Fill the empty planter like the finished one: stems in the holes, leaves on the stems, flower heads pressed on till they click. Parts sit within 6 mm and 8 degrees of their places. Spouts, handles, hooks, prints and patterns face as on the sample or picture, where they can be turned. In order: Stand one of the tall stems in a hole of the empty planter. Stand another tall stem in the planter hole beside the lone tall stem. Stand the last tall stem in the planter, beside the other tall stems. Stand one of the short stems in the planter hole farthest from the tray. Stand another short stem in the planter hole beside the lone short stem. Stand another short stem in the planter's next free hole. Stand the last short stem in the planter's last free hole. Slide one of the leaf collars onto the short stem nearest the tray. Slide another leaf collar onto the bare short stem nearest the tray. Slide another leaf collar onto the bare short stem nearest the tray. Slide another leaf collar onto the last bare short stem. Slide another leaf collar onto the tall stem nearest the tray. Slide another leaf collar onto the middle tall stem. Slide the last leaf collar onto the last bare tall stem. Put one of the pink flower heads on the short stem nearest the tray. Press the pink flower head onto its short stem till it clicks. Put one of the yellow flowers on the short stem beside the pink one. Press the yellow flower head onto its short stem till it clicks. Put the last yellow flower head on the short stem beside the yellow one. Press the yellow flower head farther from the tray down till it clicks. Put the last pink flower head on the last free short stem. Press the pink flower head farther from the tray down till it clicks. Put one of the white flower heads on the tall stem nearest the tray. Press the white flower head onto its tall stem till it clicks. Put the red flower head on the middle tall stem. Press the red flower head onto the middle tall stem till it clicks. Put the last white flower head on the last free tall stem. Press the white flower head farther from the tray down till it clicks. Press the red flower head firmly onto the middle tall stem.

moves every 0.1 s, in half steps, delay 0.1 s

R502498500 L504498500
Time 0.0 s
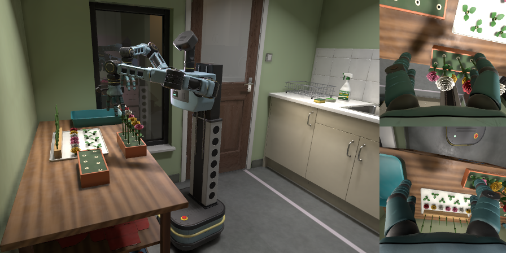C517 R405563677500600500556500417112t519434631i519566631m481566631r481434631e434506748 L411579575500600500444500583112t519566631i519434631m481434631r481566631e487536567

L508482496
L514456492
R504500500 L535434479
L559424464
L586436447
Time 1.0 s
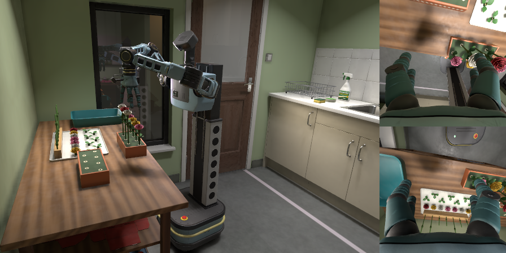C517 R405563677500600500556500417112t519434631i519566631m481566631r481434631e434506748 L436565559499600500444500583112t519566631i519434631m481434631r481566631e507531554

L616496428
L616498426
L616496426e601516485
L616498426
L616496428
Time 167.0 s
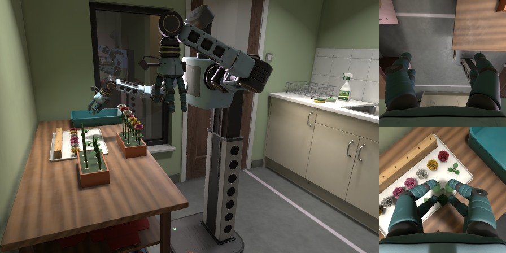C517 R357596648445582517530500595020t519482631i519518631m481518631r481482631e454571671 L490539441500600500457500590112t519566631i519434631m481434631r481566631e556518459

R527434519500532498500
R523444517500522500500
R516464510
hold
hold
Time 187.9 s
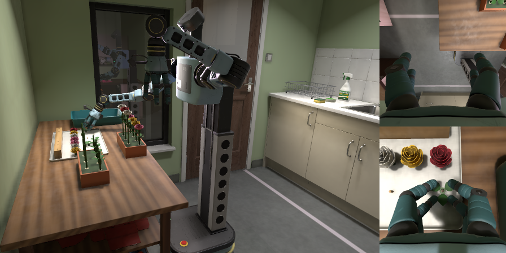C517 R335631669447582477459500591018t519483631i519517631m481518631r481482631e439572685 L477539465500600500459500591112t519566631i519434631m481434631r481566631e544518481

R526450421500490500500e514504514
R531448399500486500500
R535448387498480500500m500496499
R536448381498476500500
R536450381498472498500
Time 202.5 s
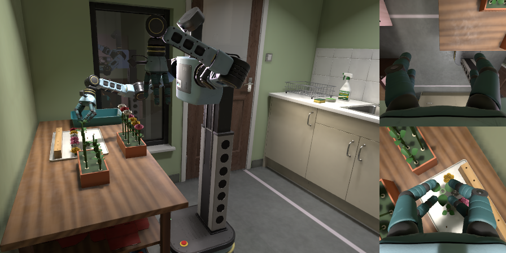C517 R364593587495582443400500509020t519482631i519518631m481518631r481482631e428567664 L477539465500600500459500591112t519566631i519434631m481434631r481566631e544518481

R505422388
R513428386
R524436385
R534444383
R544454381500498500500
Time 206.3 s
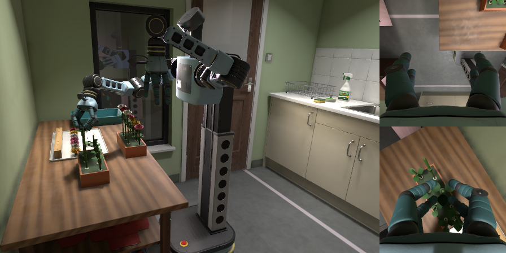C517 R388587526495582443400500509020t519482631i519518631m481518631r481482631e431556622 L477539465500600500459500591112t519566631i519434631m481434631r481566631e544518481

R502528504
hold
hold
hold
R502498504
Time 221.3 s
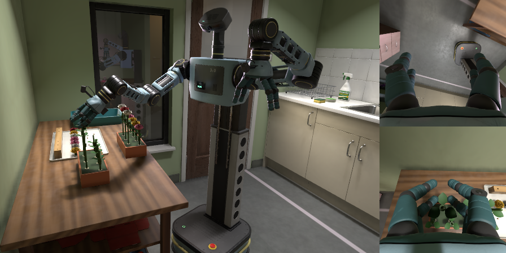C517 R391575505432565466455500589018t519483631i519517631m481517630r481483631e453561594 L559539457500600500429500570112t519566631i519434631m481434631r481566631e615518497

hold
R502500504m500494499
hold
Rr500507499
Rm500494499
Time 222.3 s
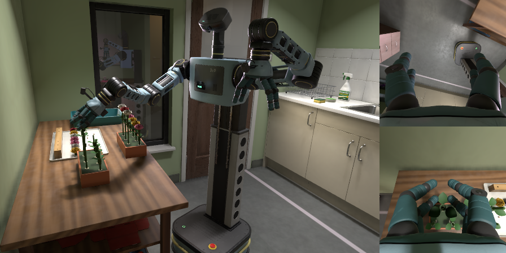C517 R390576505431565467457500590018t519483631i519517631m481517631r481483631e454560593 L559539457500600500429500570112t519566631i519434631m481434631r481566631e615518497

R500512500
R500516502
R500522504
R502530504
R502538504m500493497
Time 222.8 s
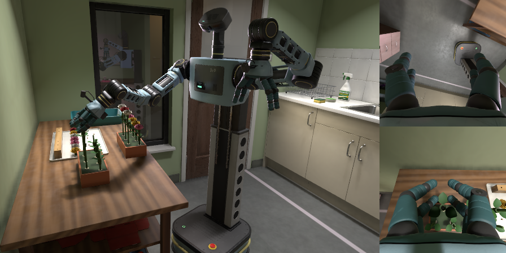C517 R390580505432564465455501589018t519483631i519517631m481517631r481483631e454562594 L559539457500600500429500570112t519566631i519434631m481434631r481566631e615518497

R500544504
R500546504500500500500
R500544504
R502530504r500506497
Rm500494498
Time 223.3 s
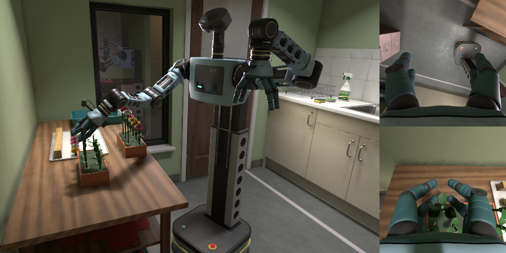C517 R390589505432564466455500589018t519483631i519517631m481517631r481483631e455564595 L559539457500600500429500570112t519566631i519434631m481434631r481566631e615518497

hold
hold
hold
Rt500495500i500505500m500499499r500501498
Rm500500499r500500498
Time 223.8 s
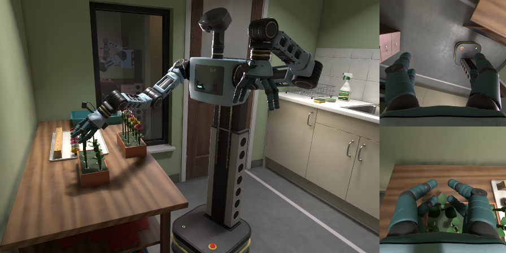C517 R390591505432564465455500589019t519482631i519517631m481517631r481483631e456565595 L559539457500600500429500570112t519566631i519434631m481434631r481566631e615518497

Rt500496500m500501499r500499499
Rm500502499
Rm500502500r500499500
Rm500502500r500498500
Rm500503501r500497501
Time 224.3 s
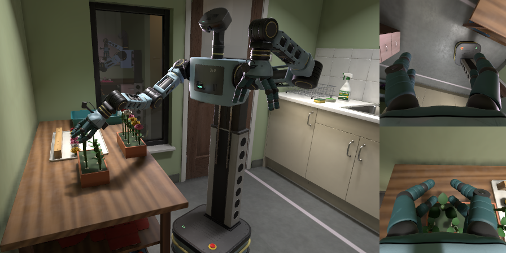C517 R390591505432564465455500589028t519478631i519522631m481519630r481481630e456565595 L559539457500600500429500570112t519566631i519434631m481434631r481566631e615518497

hold
hold
R500484502r500499501
R500468502
R500446502e488480496
R500434506e484476496
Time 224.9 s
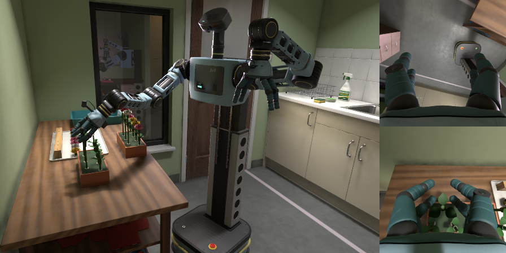C517 R390588505432564465455500589028t519478631i519522631m481522631r481478631e455564595 L559539457500600500429500570112t519566631i519434631m481434631r481566631e615518497

R495432518504494496500
R493440532506490490500t500494500i500507500m500507500r500493500
R489456548510482484500t500486500i500514500m500514500r500486500
R486472558515478480500
R484484562517474479500
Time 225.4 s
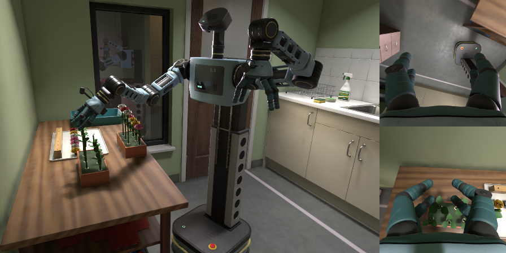C517 R390576509437568464451500587039t519472631i519527631m481527631r481473631e451561597 L559539457500600500429500570112t519566631i519434631m481434631r481566631e615518497

R484490564517472477500
R484492562515474478500
R484492562515476480500
R486494556510482484500
R488494550508488488500
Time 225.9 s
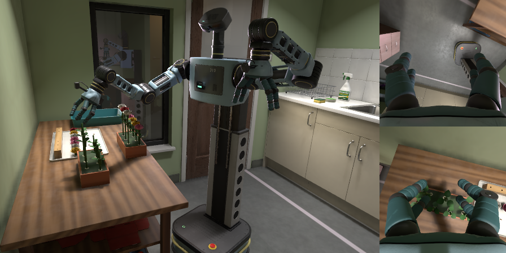C517 R387574521456581462434499575055t519464631i519535631m481535631r481464631e445560604 L558539457500600500429500570112t519566631i519434631m481434631r481566631e615518497

R493496532
hold
hold
R500500504
hold
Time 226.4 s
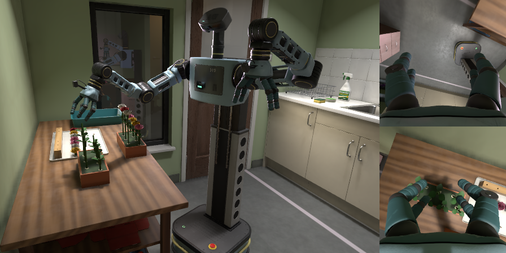C517 R385573527462585463430500572055t519464631i519536631m481535631r481464631e443560606 L559539457500600500429500570112t519566631i519434631m481434631r481566631e615518497

hold
B499495502
B496485504
B493474507
B491464510
B489455513
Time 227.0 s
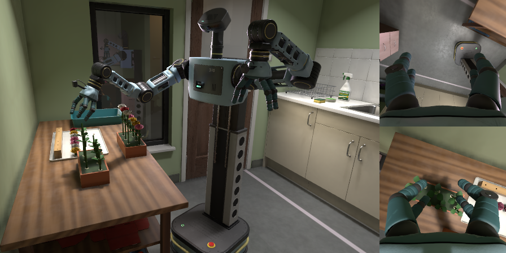C517 R383573530462585463430499571055t519464631i519536631m481535631r481464631e440560610 L558539461500600501428500569112t519566631i519434631m481434631r481566631e613518502

B486447515
B485440517
B484436518
B484433519
B483432519
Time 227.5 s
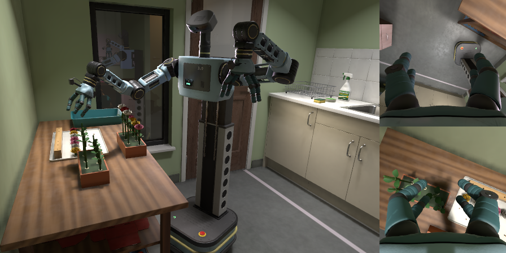C517 R372573546464585461426500567055t519464631i519536631m481535631r481464631e425560629 L550539488500600500424500565112t519566631i519434631m481434631r481566631e603518531

B483433519
B484436518
B485440517
B487446515
B488454513
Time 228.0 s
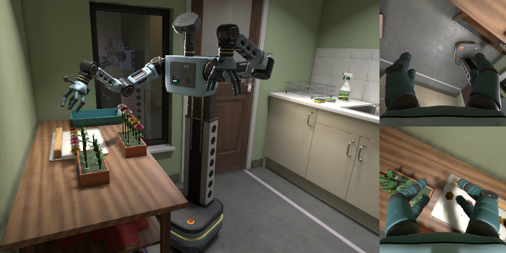C517 R358573564467585458422500562055t519464631i519536631m481535631r481464631e405560650 L539538518500600500420500560112t519566631i519434631m481434631r481566631e590518564

B490463511
B493472508
B496483505
B498493502
hold
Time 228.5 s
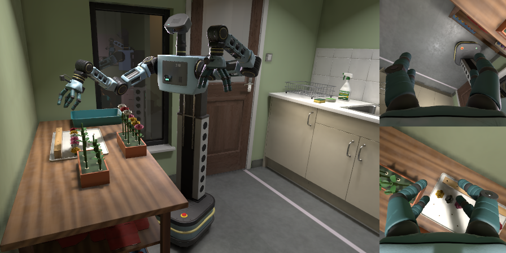C517 R349573574469585457419500559055t519464631i519536631m481535631r481464631e394560661 L532538534500600500418500557112t519566631i519434631m481434631r481566631e581518582

hold
hold
hold
hold
hold
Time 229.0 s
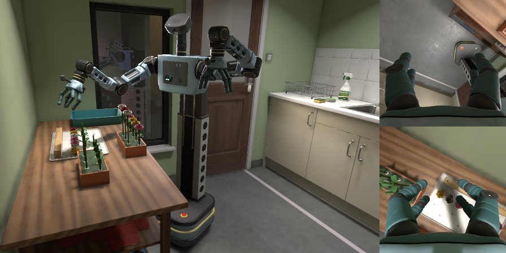C517 R350573573468585457419500559055t519464631i519536631m481535631r481464631e394560661 L533539533500600500418500557112t519566631i519434631m481434631r481566631e582518582

hold
hold
hold
hold
R498502508
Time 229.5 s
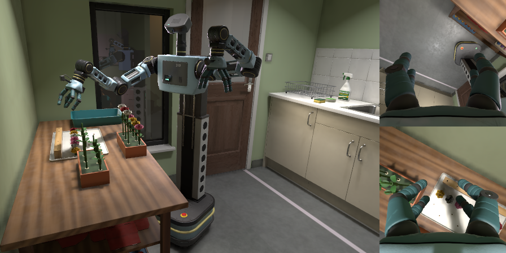C517 R350573573468585457419500559055t519464631i519536631m481535631r481464631e394560661 L533539533500600500418500557112t519566631i519434631m481434631r481566631e582518582

R491520526500496500500
R485542546500488500500
R476562565500478500500
R472574577500468500500
R472574577500460500500
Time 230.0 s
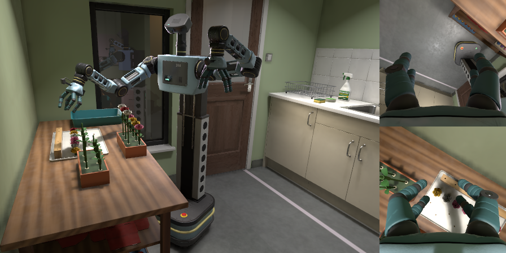C517 R348579579471585456416499554055t519464631i519536631m481535631r481464631e392565667 L533539533500600500418500557112t519566631i519434631m481434631r481566631e582518582

R476572575500458500500
R478566569500458498500
R478564565500458498500
R478564563500458498500
R478566565500456500500
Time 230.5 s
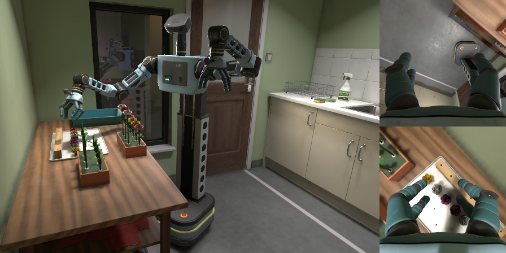C517 R343595594486585449404500526056t519464631i519536631m481535631r481464631e390572683 L533539534500600500418500557112t519566631i519434631m481434631r481566631e582518582

R478570567500456500500
R478574567500458500500
R478578565500462500500
R480580561500466500500
R487572546500476500500
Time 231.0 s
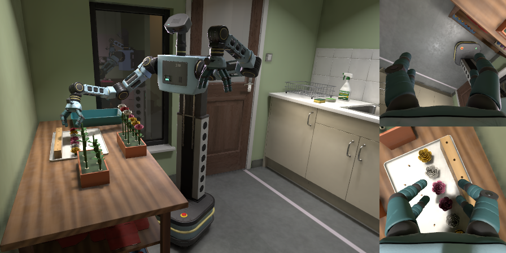C517 R338610608503585447400500495056t519464631i519536631m481535631r481464631e389573692 L533539534500600500418500557112t519566631i519434631m481434631r481566631e582518582

R493558530
R498534514
R500516508
hold
hold
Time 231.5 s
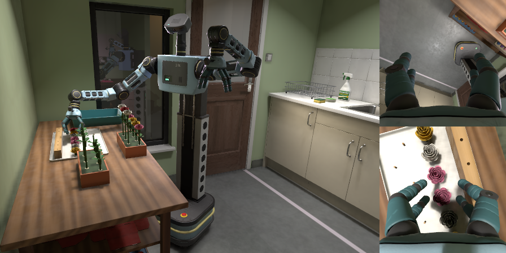C517 R336622614509585448401500484056t519464631i519536631m481535631r481464631e389574693 L533539534500600500418500557112t519566631i519434631m481434631r481566631e581518582

hold
R502498500500498500500
hold
hold
R500498502
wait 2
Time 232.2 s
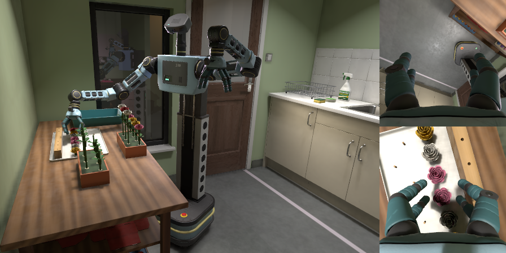C517 R336622614509585448401500483056t519464631i519536631m481535631r481464631e389574693 L533539534500600500418500557112t519566631i519434631m481434631r481566631e581518582

hold
R504518502
R504536500
R504548500
R502546502
R502530502
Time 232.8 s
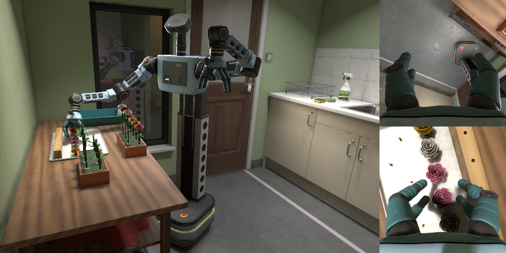C517 R336628614509585448401500483056t519464631i519536631m481535631r481464631e390574692 L533539534500600500418500557112t519566631i519434631m481434631r481566631e581518582

hold
R502502502
hold
Rt500505500i500495500m500495500r500505500
hold
Rt500505500i500495500r500505500
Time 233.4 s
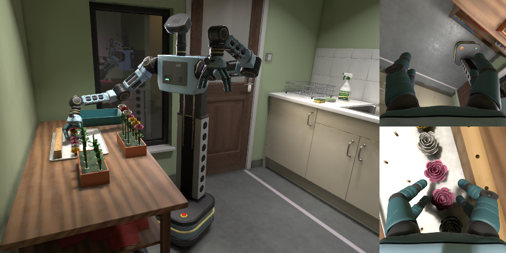C517 R337631614509585448401500483054t519465631i519535631m481535631r481465631e390575691 L533539534500600500418500557112t519566631i519434631m481434631r481566631e582518582

Rt500505500i500495500m500495500r500505500
Rt500503500
Ri500497500m500496500r500504500
hold
Rr500503499
Rr500503499
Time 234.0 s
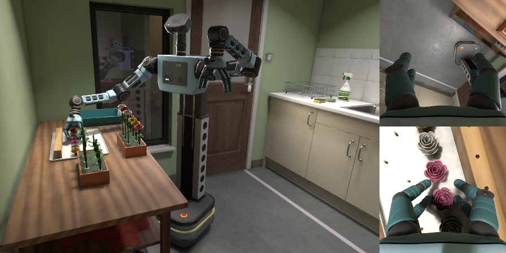C517 R337631614509585448401500483041t519471631i519528631m481530631r481470631e390575691 L533539534500600500418500557112t519566631i519434631m481434631r481566631e581518582

hold
hold
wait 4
R502498500e494492506
Re484484514
Re475474521
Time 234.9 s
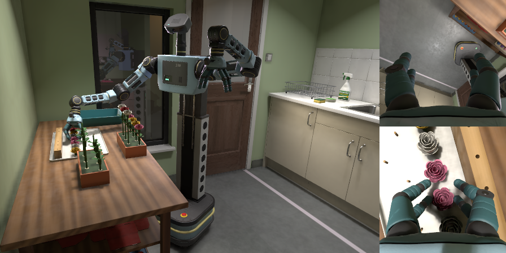C517 R337631614509585448401500483041t519471631i519528631m481530631r481470631e390575691 L533539534500600500418500557112t519566631i519434631m481434631r481566631e581518582

Re473472521
Re473468519
hold
R500498504
hold
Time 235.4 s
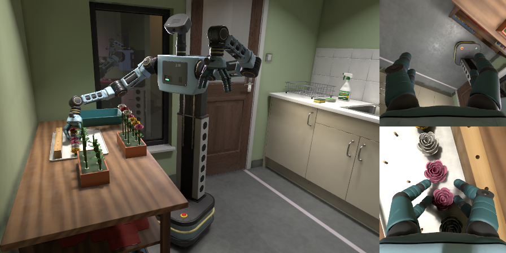C517 R337631613509585448401500483041t519471631i519528631m481530631r481470631e385569696 L533539534500600500418500557112t519566631i519434631m481434631r481566631e581518582

hold
hold
R502492502
R502484502
R502472502e492488510
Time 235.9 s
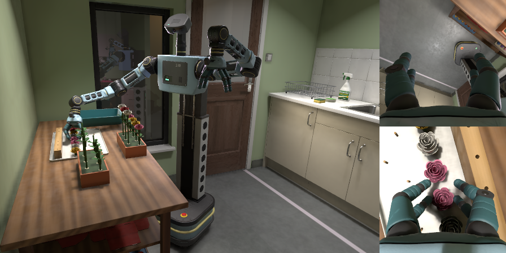C517 R337630614509585448401500483041t519471631i519528631m481530631r481470631e385569696 L533539534500600500418500557112t519566631i519434631m481434631r481566631e581518582

R504462500500502500500
R516444486500504500500
R537430473500510500500
R557418456500518500500
R574414446500528500500
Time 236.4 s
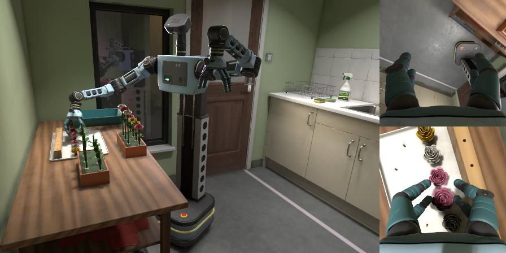C517 R339621612507585448401500486041t519471631i519528631m481530631r481470631e383567700 L533539534500600500418500557112t519566631i519434631m481434631r481566631e581518582

R584414437498536500500
R588418433498540500500
R586426429498544500500
R584432425498546500500
R583440418498548498500
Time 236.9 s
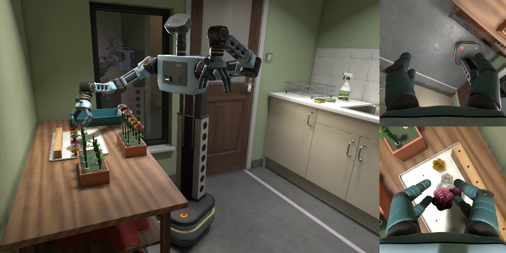C517 R356603598493585448401499512041t519471631i519528631m481530631r481470631e383567699 L533539534500600500418500557112t519566631i519434631m481434631r481566631e581518582

R581446410498546498500
R581454402500544500500
R581464398500542500500e542492375
R579472398500538500500e548482377
R573480404498532500500
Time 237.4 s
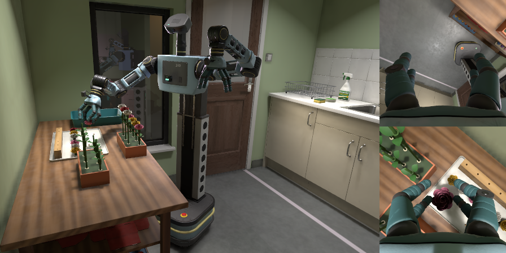C517 R373593578476585453410500544041t519471631i519528631m481530631r481470631e389568678 L533539534500600500418500557112t519566631i519434631m481434631r481566631e581518582

R558490422498520500500
R542500443498510500500
R523504469
hold
hold
